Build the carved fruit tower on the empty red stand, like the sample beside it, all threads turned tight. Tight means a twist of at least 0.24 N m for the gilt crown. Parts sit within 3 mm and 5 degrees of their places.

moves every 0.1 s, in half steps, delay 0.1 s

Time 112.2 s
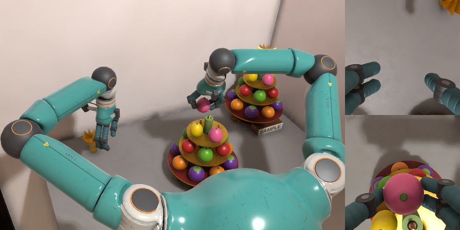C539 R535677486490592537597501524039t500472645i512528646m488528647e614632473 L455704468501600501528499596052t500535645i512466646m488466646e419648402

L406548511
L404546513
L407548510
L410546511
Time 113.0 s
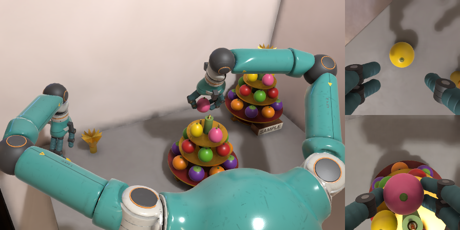C539 R535677486490592537597501524039t500472645i512528646m488528647e614632473 L417723474501600501528499596052t500535645i512466646m488466646e416657398

hold
hold
hold
L500500500
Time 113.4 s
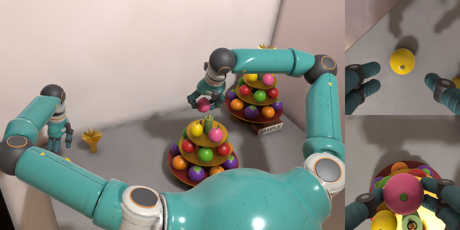C539 R535677486490592537597501524039t500472645i512528646m488528647e614631473 L416723474500600501528499596052t500535645i512466646m488466646e416657399

R500512500 L500514500
R499532498 L500536500500498500500
R499548498 L500552500
R498550501 L500554500
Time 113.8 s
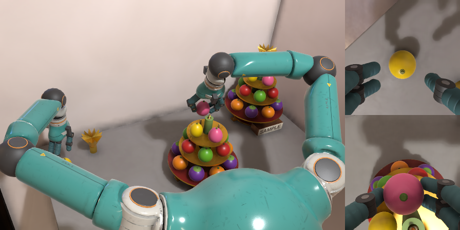C539 R534682486490592537597501524039t500472645i512528646m488528647e614633474 L416728474500600501527499596052t500535645i512466646m488466646e416659399

R499544498t500507499i500494499m500494499 L500548500t500495500i500504500m500505500
R499534498t500501500i500499500m500499500 L500536500
R500522500t500499500i500502500m500502500 L500522500t500495500i500504500m500505500
Rt500498500i500503500m500503500 L500510500t500495500i500504500m500505500
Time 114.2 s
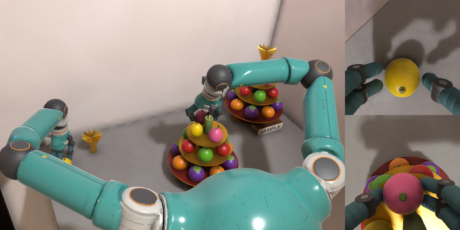C539 R534691486490592537597501524041t500471646i512529647m488529647e614637476 L416738474500600501527499596045t500531645i512469646m488470646e416663400

Rt500497500i500504500m500504500 Lt500495500i500504500m500505500
Rt500495500i500504500m500504500 Li500504500
R500494500 L500492500t500495499m500504499
R500484500 L500480500t500483494i500511497m500513496e500486497
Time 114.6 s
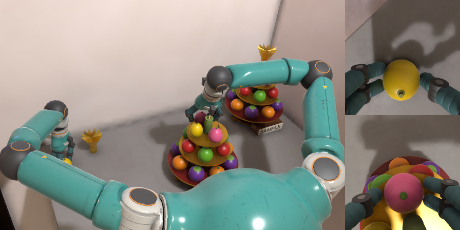C539 R534691486490592537597501524049t500467646i512533647m488533647e614638476 L416738474500600501527499596038t500528646i512473646m488473647e416663400

R500468500e501480492 L506468501t500474489i500518494m500520493e499480498
R500454500 L517456502500496500500t500478492i500516496m500518495
R514450502 L538448507500492500500t500480493
R539460508 L557448509500490500500t500481494i500515496m500517495
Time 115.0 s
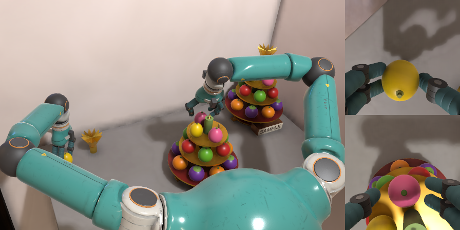C539 R534683486490592537597501524052t500465646i512534647m488534647e614634475 L419730474500600501525499597035t500525645i512474646m488474646e416660400

R565474513 L575446513500488500500t500482494i500514496m500516495
R586494517 L585444516500486500500t500483495i500513497m500515496
R596510517 L589444515499486498500t500484495i500512497m500514496
R597516519e599518465 L589444515499486498500
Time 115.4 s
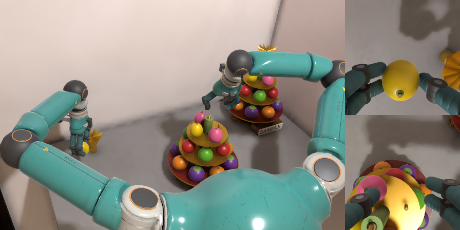C539 R550679489490592537597501524052t500465646i512534647m488534647e627634471 L436718477500600501516499599035t500526645i512474646m488474646e418655402

R597520519e596518457 L589446515500486500500t500485495m500513497e525472536
R597522519e589522452 L589446515500484500500i500511497
R595526518e584526449 L591448517499484498500t500485496
R591534517e576524445 L592448515499486498500
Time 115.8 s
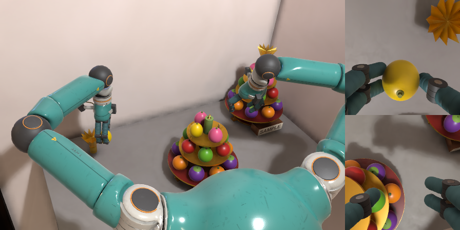C539 R571684493489592537597501524052t500465646i512534647m488534647e648639462 L456706480500600501504499600035t500526645i512474646m488474646e423650410

R574538514 L591446517500486500500
R550542510 L589448515500486500500t500486496m500512497
R526536505 L589448515500484500500t500487496i500510498
L589446515499484498500i500509498m500511497
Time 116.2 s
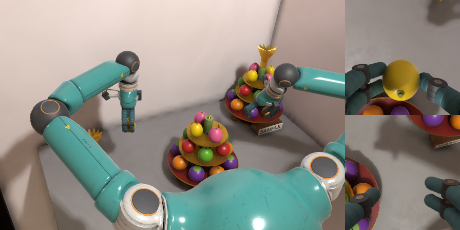C539 R585692496490592537597501524052t500465646i512534647m488534647e662644451 L476694483500600501493499600035t500526645i512474646m488474646e432644420

R501502502 L589446515499486498500
L591446517500486500500t500488497
R500500500 L591446517500486500500e571466537
L589448515500486500500e574464531
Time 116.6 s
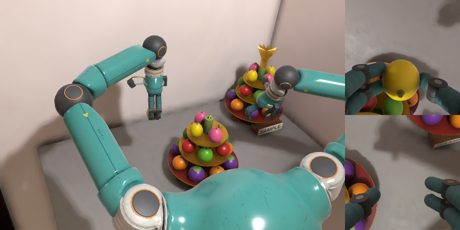C539 R586693496490592537597501524052t500465646i512534647m488534647e663644451 L496682486500600500482500598035t500526645i512474646m488474646e445638429

L591448514500486500500
L592450513502486499500t500488497i500508498m500510498
L594452511502484499500t500489497
L594456508500484500500m500509498
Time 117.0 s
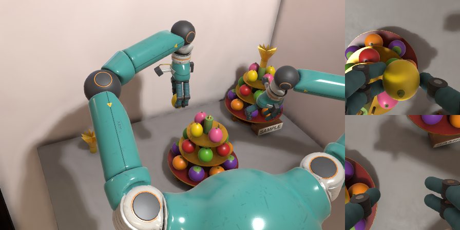C539 R586693496490592537597501524052t500465646i512534647m488534647e663644451 L516671489501600501471500596036t500526645i512474646m488474646e462631436

L598464503500486500500i500507498
L600474496500486500500t500490497
L595496483500486500500
L587526472502486499500
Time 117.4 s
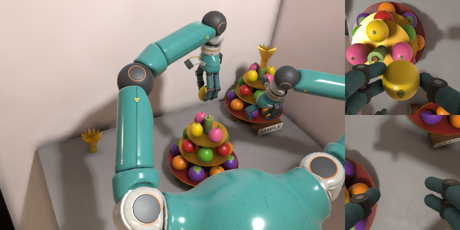C539 R586693496490592537597501524052t500465646i512534647m488534647e663644451 L538664488500600500460500592036t500526645i512474646m488474647e483627439

L564546472502488499500t500489497
L537556482500490500500
R500500500 L517544492500492500500
L506520495
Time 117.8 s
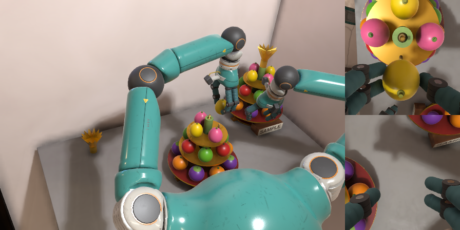C539 R586694496490592537597501524052t500465646i512534647m488534647e663644451 L550674483500600500452500588036t500526645i512474646m488474647e490629440

hold
hold
hold
L498522504
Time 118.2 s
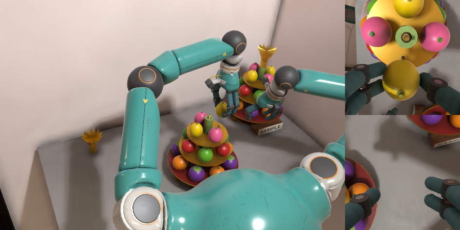C539 R586693496490592537597501524052t500465646i512534647m488534647e663644451 L551676482500600501452500587036t500526645i512474646m488474647e489630441

L498544504
L500552503
L500548503t500492498i500506499m500507499
L500540500t500497500i500502500m500502500
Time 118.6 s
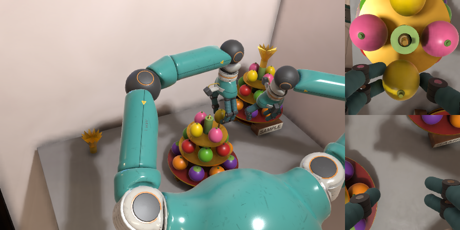C539 R586694496490592537597501524052t500465646i512534647m488534647e663644451 L550685483500600501452500587036t500526645i512474646m488474647e488633442

L500528500t500501500i500499500m500499500
L499514498t500502500i500498500m500498500
L500504500t500503500i500497500m500497500
Lt500504500i500496500m500496500
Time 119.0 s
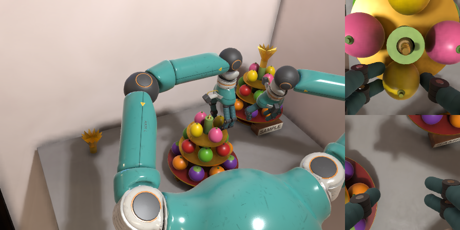C539 R586693496490592537597501524052t500465646i512534647m488534647e663644451 L550690483500600501452500587040t500529646i512472646m488472647e486636444

L500498500t500505500i500496500m500496500
L500488500
L499472498
L492458496
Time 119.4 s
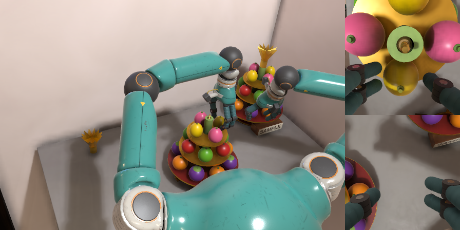C539 R586693496490592537597501524052t500465646i512534647m488534647e663644451 L550688483500600501452500587049t500533646i512468646m488468647e487636443

L480448490t500504500i500496500m500496500
L459446479t500512500i500488500m500488500e461466479
L435452471t500519500i500480500m500480500e438468474
L413474478t500517500i500483500m500483500e421484475
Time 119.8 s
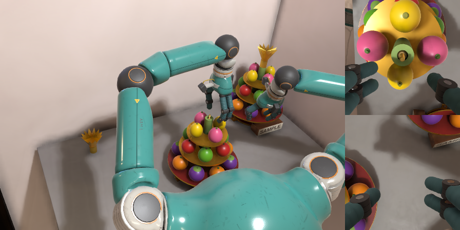C539 R586693496490592537597501524052t500465646i512534647m488534647e663644451 L544677480500600501452499588064t500541646i512460647m488460647e483630440

L400500491m500489499e412502477
L395520504e414516480
L397530513i500498500e421522479
L399538516e430528481
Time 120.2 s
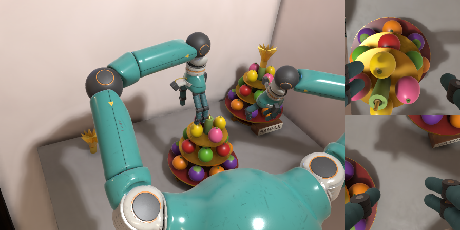C539 R586693496490592537597501524052t500465646i512534647m488534647e663644451 L522677479501600501452499588091t500555646i512447647m488446647e464629435

L402540520e436528478
L405542520e443526478
L403544521
L403546521
